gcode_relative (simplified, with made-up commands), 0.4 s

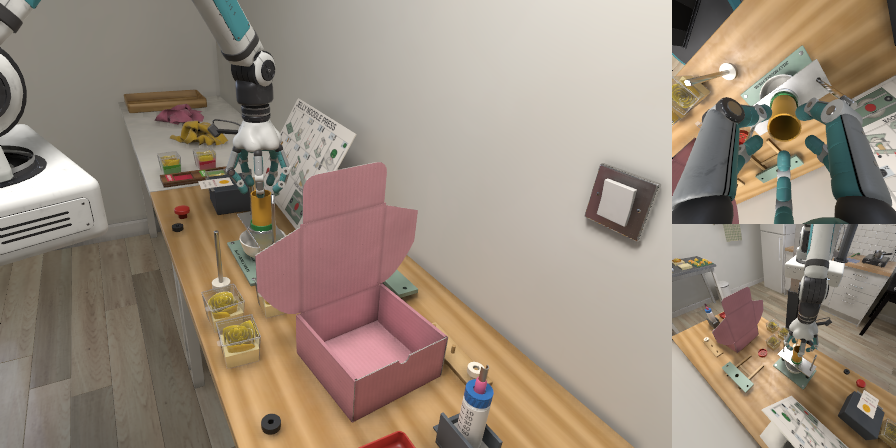R 559 126 194, 1 -1 -100, 95 -30 1, 57, tips 0 -37 147, 34 -11 147, 21 29 147, -21 29 147, -35 -11 147. Base. Camera 1 -688 606, 62 63 -46, 72 -69 3

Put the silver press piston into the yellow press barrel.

G91 G1 X-27.0 Y-8.0 Z21.1 A0.2 B0.2 C0.0 S39.4
M100 (thumb) 0.0 9.8 0.5
M100 (index) -9.4 3.4 0.0
M100 (middle) -6.4 -8.4 -0.1
M100 (ring) 6.4 -8.4 0.0
M100 (little) 9.7 2.5 -0.1
